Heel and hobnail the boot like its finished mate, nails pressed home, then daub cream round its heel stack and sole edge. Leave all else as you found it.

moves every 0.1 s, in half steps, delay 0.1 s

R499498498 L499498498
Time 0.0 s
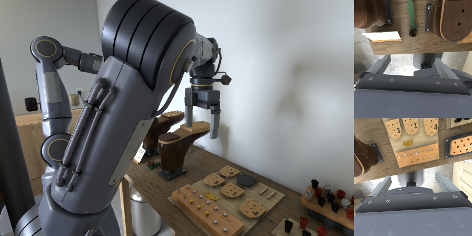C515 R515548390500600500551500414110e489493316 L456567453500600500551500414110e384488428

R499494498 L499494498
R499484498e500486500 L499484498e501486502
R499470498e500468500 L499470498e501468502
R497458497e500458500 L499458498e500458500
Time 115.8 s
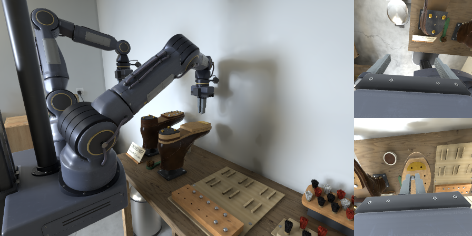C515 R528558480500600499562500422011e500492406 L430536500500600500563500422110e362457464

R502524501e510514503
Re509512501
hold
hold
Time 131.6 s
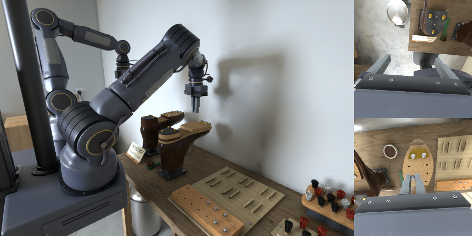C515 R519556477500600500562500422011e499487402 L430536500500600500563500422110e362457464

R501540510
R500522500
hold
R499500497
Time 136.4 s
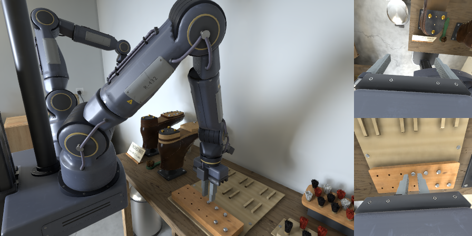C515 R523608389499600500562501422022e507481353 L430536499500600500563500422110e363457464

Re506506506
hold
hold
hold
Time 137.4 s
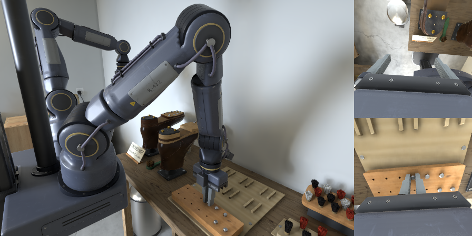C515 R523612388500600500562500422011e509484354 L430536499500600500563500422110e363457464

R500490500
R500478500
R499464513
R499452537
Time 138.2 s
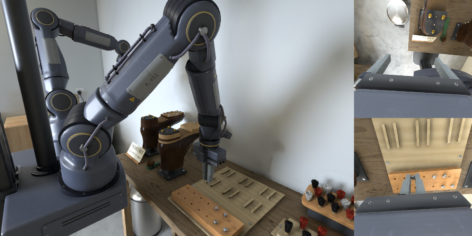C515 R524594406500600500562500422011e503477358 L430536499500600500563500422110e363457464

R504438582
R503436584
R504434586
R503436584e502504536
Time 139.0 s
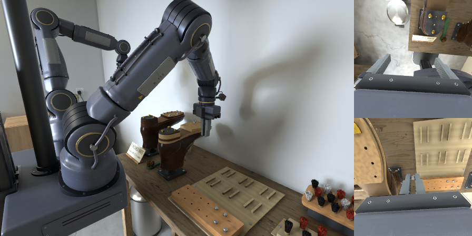C515 R527568441500600500562500422011e502477372 L430535499500600500563500422110e363457464

R503438584
R503440584
R504464579
R502508562
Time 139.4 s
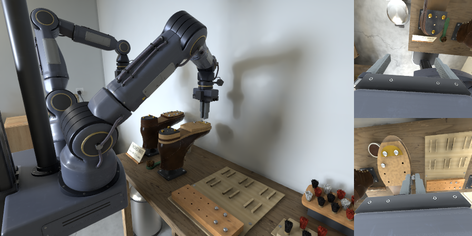C515 R528555460499600500562500422011e502480385 L430535499500600500563500422110e362457464

R503536537
R502538515501500498500
R500524500
R499510497
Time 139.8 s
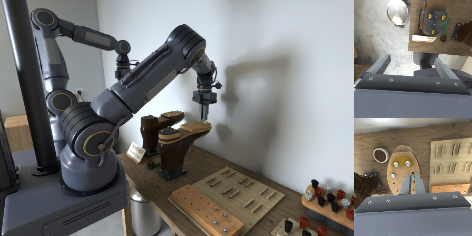C515 R528562467500600500562500422011e503486394 L430536500500600500563500422110e362457464

R499502497
hold
hold
R499506497
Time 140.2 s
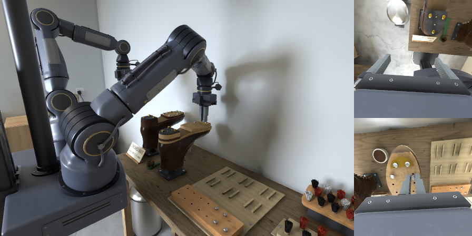C515 R528562467500600500562500422011e503486394 L430536499500600500563500422110e362457464

R498516496
R498516496
R498512499
R498512499
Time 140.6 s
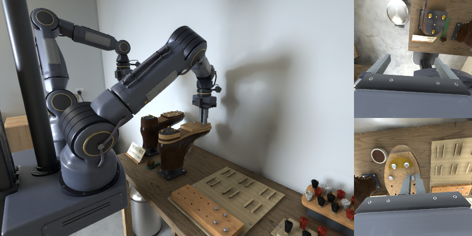C515 R528565467500600500562500422011e503487395 L430536499500600500563500422110e362457464

R498512499
hold
R499502497
hold
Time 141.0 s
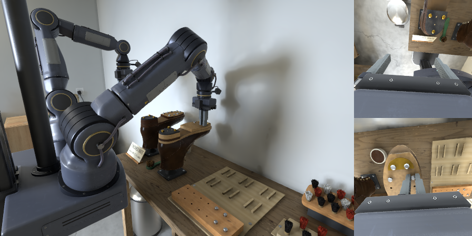C515 R528567467500600500562500422011e504487395 L430536500500600500563500422110e362457464

hold
R498500499500500500511
hold
hold
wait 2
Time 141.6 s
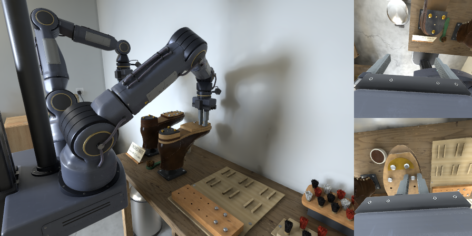C515 R528567467500600500562500422022e504488395 L430536500500600500563500422110e362457464

R499498497
R499490497
R499478497
R499462490
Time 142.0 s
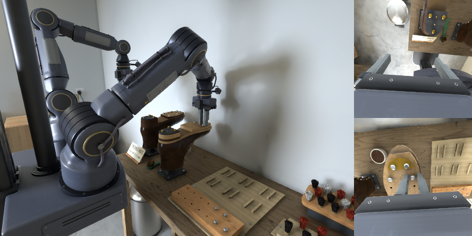C515 R528565467500600500562500422022e503487395 L430536499500600500563500422110e362457464

R498446476
R499458451e497472454
R501494421e503472432
R501526405
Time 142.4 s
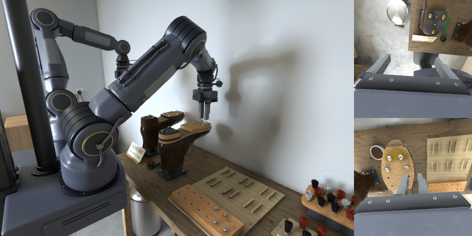C515 R528559456500600500562500422022e503481385 L430536499500600500563500422110e362457464

R500538402
R499540404
R499542404
R499540404
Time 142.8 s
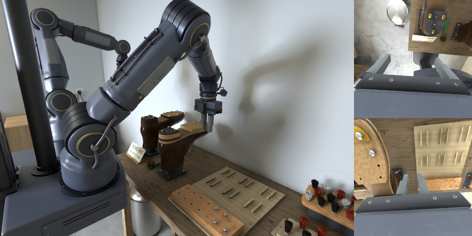C515 R528568435500600500562500422022e501475369 L430536499500600500563500422110e363457464

R499540404
R499540404
R500542402
R500542402
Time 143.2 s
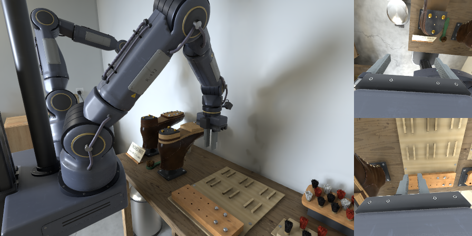C515 R529576417500600500562500422022e499473360 L430536499500600500563500422110e363457464

R499542401
R499544404e493502456
R500546411e500506461
R499558420
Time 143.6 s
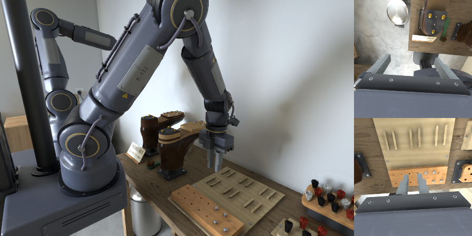C515 R529587393500600500562500422022e497473348 L430535499500600500563500422110e363457464

R498572433
R499582451
R499580471
R498566487
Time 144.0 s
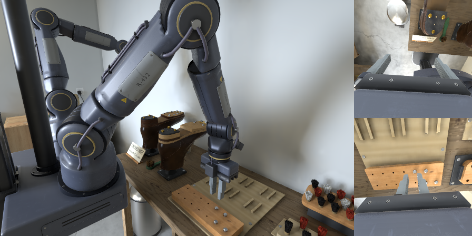C515 R529602382500600500562500422022e502478347 L430536499500600500563500422110e363457464

R498544496
R498524499
R498510499
hold
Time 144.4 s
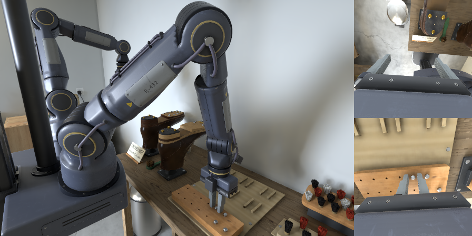C515 R529612382500600500562500422022e508484350 L430535499500600500563500422110e363457464

hold
hold
hold
R498498499500500500479
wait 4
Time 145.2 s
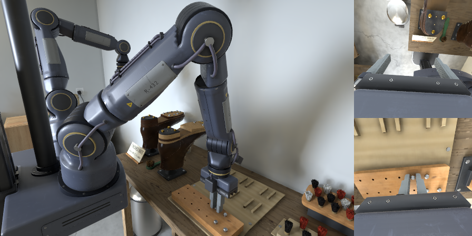C515 R529612381500600500562500422011e508484350 L430535499500600500563500422110e363457464

hold
R497496501
R497484501
R499468502
R499448502
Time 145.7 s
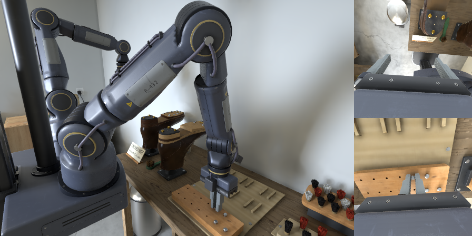C515 R529610382500600500562500422011e508483350 L430536499500600500563500422110e363457464

R496428507
R495412520
R492408537
R489414557e462470501
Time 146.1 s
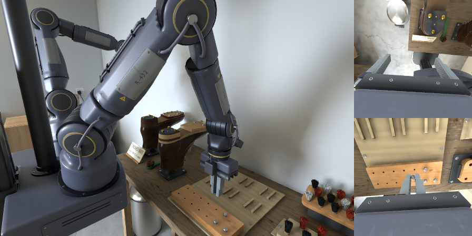C515 R528593385500600500562500422011e496472347 L430535499500600500563500422110e363457464

R487428569e478482510
R484438581e493488524
R481450589e505496534
R483458595e513502540
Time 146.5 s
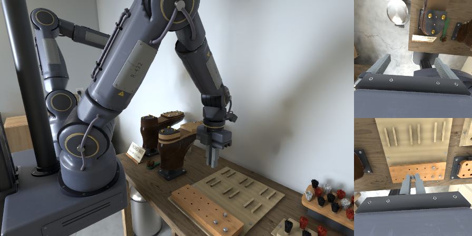C515 R526579399500600500562500422011e493469349 L430535499500600500563500422110e363457464

R482460596e515506544
R481462594e514508546
R479460597e516510551
R482460596
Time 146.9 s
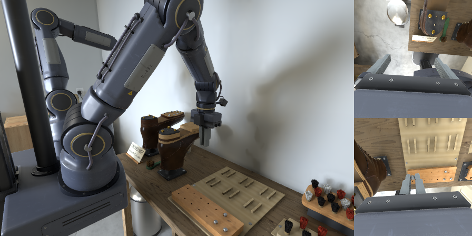C515 R522569423500600500562500422011e496471362 L430536499500600500563500422110e363457464

R484462593
R481462594
R480462595
R482462596
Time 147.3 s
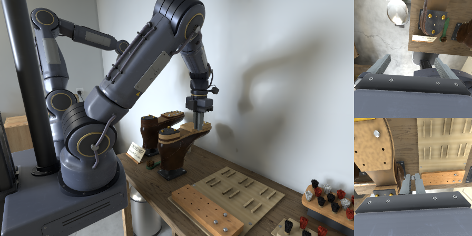C515 R518560444500600500562500422011e498474376 L430536499500600500563500422110e363457464

R483462595
R482466596
R482478592
R486512571e501536564
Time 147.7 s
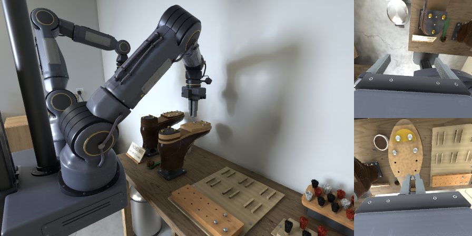C515 R515553463500600500562500422011e498477388 L430536499500600500563500422110e363457464

R491542546e508536545
R497544521
R499534506
R499518497
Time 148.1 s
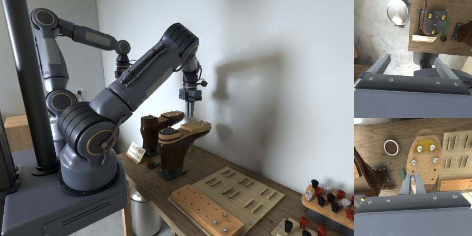C515 R512559475500600500562500422011e499484399 L430536500500600500563500422110e362457464

hold
hold
hold
R499508497
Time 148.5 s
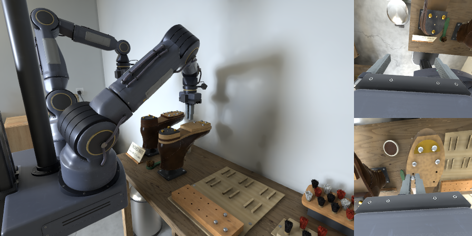C515 R512562475500600500562500422011e499485400 L430536500500600500563500422110e362457464

R499518497
R499518497
R499512497
R499512497
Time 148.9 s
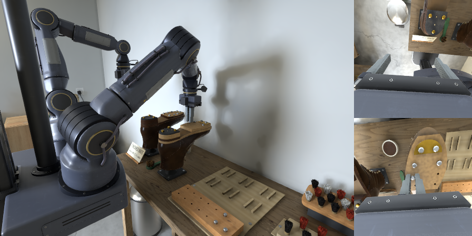C515 R512565475500600500562500422011e500486400 L430536500500600500563500422110e362457464

R498512499
hold
hold
R501502498500500500511
hold
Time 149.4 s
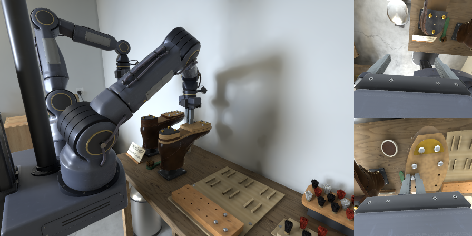C515 R512567475500600500562500422011e500486400 L430536499500600500563500422110e363457464

hold
R498500499
hold
R498486499
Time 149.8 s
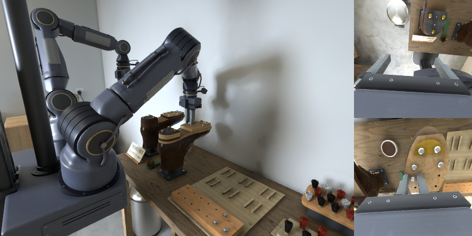C515 R513567475500600500562500422021e500487401 L430536500500600500563500422110e363457464

R498470496
R501448491
R502434480
R510444452
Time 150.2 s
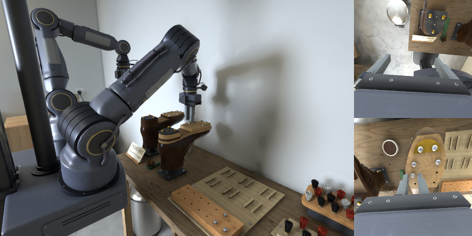C515 R513561474500600500562500422022e499484399 L430536500500600500563500422110e362457464

R516470423
R521500407e508472421
R521524403e510480422
R518538404e507484427
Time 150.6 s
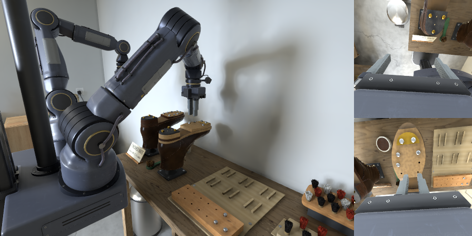C515 R516555457500600500562500422022e499476381 L430536499500600500563500422110e362457464

R519538406
R520538405
R519538406
R518540408
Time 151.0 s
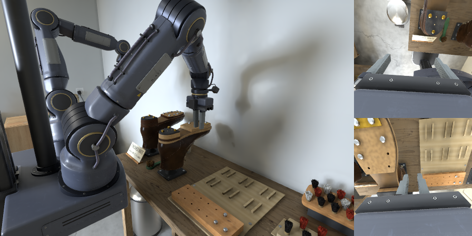C515 R520563439500600500562500422022e499473370 L430536499500600500563500422110e363457464

R519540406
R520540405
R519538406
R519538406
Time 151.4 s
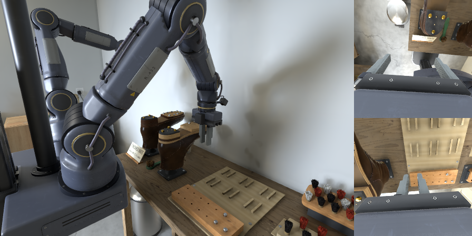C515 R525573416500600500562500422022e496471356 L430536499500600500563500422110e363457464

R518538408
R518540408e497506458
R519540406e499508460
R520544409e504510465
